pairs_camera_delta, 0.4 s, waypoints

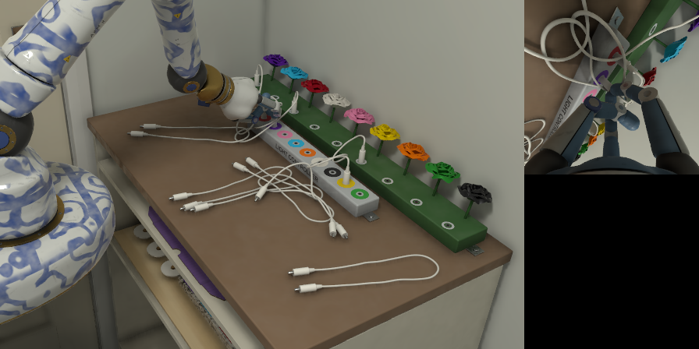R 19 -129 1419, 63 23 74, 49 -86 -15, 13, tips 0 28 101, 7 3 143, -7 3 143. Base. Camera 1585, 4 -83 -55

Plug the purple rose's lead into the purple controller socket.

position x=+1 y=+10 z=+7 rotation rx=-0.4 ry=-0.3 rz=+0.4 grip=+9 thumb thumb_x=+0 thumb_y=+0 thumb_z=+0 index index_x=-20 index_y=-7 index_z=-15 middle middle_x=+20 middle_y=-7 middle_z=-15 | base forward=+0 left=+0 turn_left=+0.0
